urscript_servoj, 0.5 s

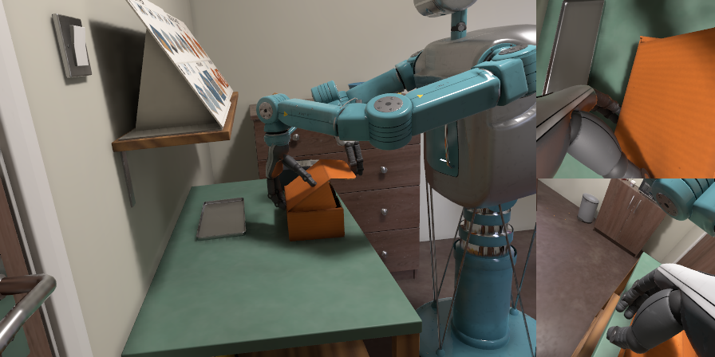R joints 78 13 -69 97 85 -73 -8, 409 79 894, -19 0 -98, 2 100 0, 22, tips 15 28 124, 21 65 125, 4 66 125. L joints 86 12 -65 58 65 -100 5, 572 130 861, -50 37 -78, -64 45 62, 96, tips 14 7 124, 19 -107 123, 4 -101 125. Torso joints 222. Base. Camera 669 1129 1205, -2 -96 -28, -99 5 -9
servoj([1.3683, 0.2260, -1.2020, 1.7004, 1.4867, -1.2677, -0.1441]) # right
rq_move(196) # right
set_thumb([0.015, 0.028, 0.124]) # right
set_index([0.021, 0.065, 0.125]) # right
set_middle([0.004, 0.066, 0.125]) # right
servoj([1.4962, 0.2124, -1.1421, 1.0171, 1.1316, -1.7497, 0.0870]) # left
rq_move(0) # left
set_thumb([0.014, 0.007, 0.124]) # left
set_index([0.019, -0.107, 0.123]) # left
set_middle([0.004, -0.101, 0.125]) # left
set_torso([0.222])
set_base([0.000, 0.000, 0.0000])

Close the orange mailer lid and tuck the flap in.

servoj([1.3813, 0.2591, -1.3112, 1.8383, 1.1575, -1.1569, -0.0746]) # right
rq_move(198) # right
set_thumb([0.015, 0.029, 0.124]) # right
set_middle([0.002, 0.065, 0.125]) # right
servoj([1.4929, 0.2154, -1.1406, 1.0237, 1.1432, -1.7614, 0.0809]) # left
rq_move(31) # left
set_thumb([0.017, 0.006, 0.125]) # left
set_index([0.024, -0.087, 0.128]) # left
set_middle([0.004, -0.100, 0.126]) # left
set_base([0.000, 0.000, -0.0001])
